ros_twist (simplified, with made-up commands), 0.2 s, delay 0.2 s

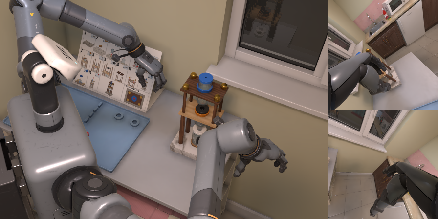R 542 -224 1335, 0 0 -100, 100 0 0, 96, tips 17 -13 122, 29 106 123, 6 107 125, -18 107 121. L 465 347 1166, 0 0 -100, -69 72 0, 36, tips 17 -21 123, 26 -73 125, 6 -73 124, -13 -40 67. Base. Camera -14 -780 2315, 30 62 -72, 91 -40 3

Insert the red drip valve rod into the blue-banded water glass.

right_twist: {linear: {x: 0.000, y: 0.000, z: 0.000}, angular: {x: 0.00, y: 0.00, z: 0.00}}
right_gripper: {position: 0.096}
right_thumb: {thumb_x: 0.000, thumb_y: 0.000, thumb_z: 0.000}
right_index: {index_x: 0.000, index_y: 0.000, index_z: 0.000}
right_middle: {middle_x: 0.000, middle_y: 0.000, middle_z: 0.000}
right_ring: {ring_x: 0.000, ring_y: 0.000, ring_z: 0.000}
left_twist: {linear: {x: -0.147, y: 0.050, z: -0.147}, angular: {x: -0.01, y: -0.03, z: -0.71}}
left_gripper: {position: 0.036}
left_thumb: {thumb_x: 0.000, thumb_y: 0.000, thumb_z: 0.000}
left_index: {index_x: 0.000, index_y: 0.000, index_z: 0.000}
left_middle: {middle_x: 0.000, middle_y: 0.000, middle_z: 0.000}
left_ring: {ring_x: 0.000, ring_y: 0.000, ring_z: 0.000}
cmd_vel: {linear: {x: 0.000, y: 0.000}, angular: {z: 0.00}}
